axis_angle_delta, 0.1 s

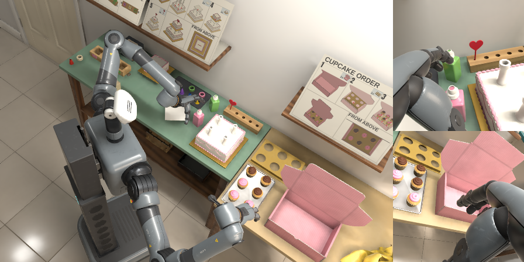R 329 -509 318, 0 0 -100, 100 0 0, 96, tips 17 -13 122, 29 106 123, 6 107 125, -18 107 121. L 509 107 166, 28 -41 -86, -85 -52 -3, 96, tips 17 33 109, 31 -126 109, 6 -128 110, -20 -127 107. Base. Camera -193 -824 1632, 36 46 -81, 86 -50 10

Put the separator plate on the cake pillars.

right position: 0.0 0.0 0.0
left position: -0.8 2.3 -1.4; rotation: 0.56 0.44 0.70 9.9; thumb: 0.0 0.0 0.0; index: 0.0 0.0 0.1; middle: 0.0 0.0 0.0; ring: 0.0 0.0 0.0
base: 0.0 0.0 0.0
